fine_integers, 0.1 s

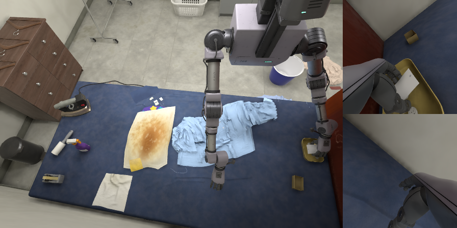R 614 -109 78, 0 0 -100, 100 0 0, 96, tips 15 -12 123, 26 105 124, 5 106 125, -16 106 122, -40 102 103. L 345 554 30, 0 1 -100, -100 -6 0, 52, tips 16 -13 125, 23 -79 126, 5 -79 126, -14 -87 122, -36 -87 110. Base. Camera 769 -305 1418, -41 -12 -90, -10 99 -8
61405,-10943,7796,22219,22197,-18,9600,1503,-1204,12307,2592,10542,12444,500,10633,12533,-1610,10618,12174,-3972,10202,10319,34532,55351,2984,-22853,21439,43,5167,1631,-1271,12465,2342,-7940,12562,500,-7936,12552,-1440,-8731,12159,-3635,-8656,10985,0,0,0

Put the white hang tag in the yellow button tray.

61405,-10960,7804,22219,22197,-19,9343,1503,-704,12407,2592,10042,12544,500,10133,12532,-1610,10118,12174,-3872,9802,10519,34426,55323,3184,-22916,21483,36,6222,1431,-671,12465,2442,-8640,12562,500,-8736,12552,-1440,-8631,12159,-3635,-8556,10985,0,3,0
